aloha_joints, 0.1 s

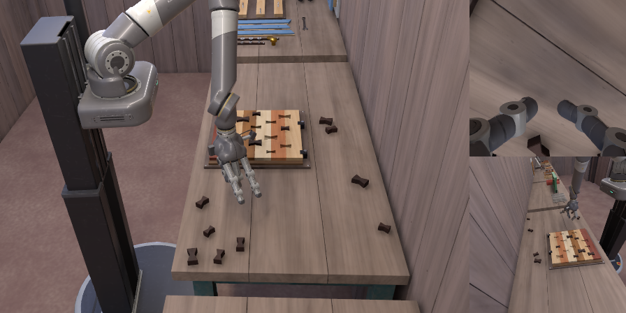R joints -30 56 -41 137 96 35 -46, 390 -84 62, 4 -7 -100, 45 -89 8, 22, tips 0 -24 176, 30 122 159, 0 22 178, -30 125 157. Torso joints 956. Base. Camera 419 -1309 1077, -1 80 -60, 100 -2 -4
[-0.527, 0.986, -0.708, 2.399, 1.671, 0.605, -0.811, 0.15, 0.000, -0.024, 0.176, 0.030, 0.122, 0.159, 0.000, 0.022, 0.178, -0.030, 0.125, 0.157, 0.956, 0.000, 0.000, 0.000]

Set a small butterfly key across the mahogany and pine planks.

[-0.401, 1.037, -0.762, 2.401, 1.688, 0.703, -1.148, 0.15, 0.000, -0.024, 0.175, 0.030, 0.125, 0.156, 0.000, 0.022, 0.178, -0.030, 0.125, 0.157, 0.956, 0.000, 0.000, 0.000]
